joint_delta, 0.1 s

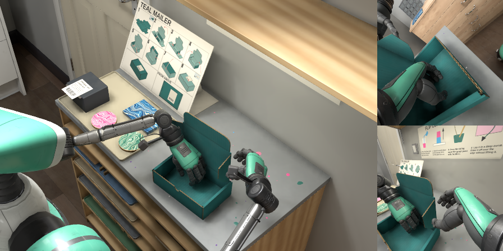R joints 44 23 -20 75 81 -57 -7, 628 -95 984, -2 71 -71, 90 32 30, 44, tips 15 17 124, 21 76 125, 4 76 125, -12 76 121, -28 78 109. L joints 52 15 -39 61 69 -74 -68, 573 54 838, 9 -1 -100, -4 100 -1, 33, tips 15 -24 124, 21 -72 125, 4 -72 125, -13 -73 121, -28 -75 109. Torso joints 285. Base. Camera -104 -717 2083, 47 53 -70, 75 -66 1

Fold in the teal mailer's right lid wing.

R506498501489506494490501t500500500i500500500m500500500r500500500l500500500 L497494497484499507490502t502498500i501496501m500500500r500500500l500500500 B500500500
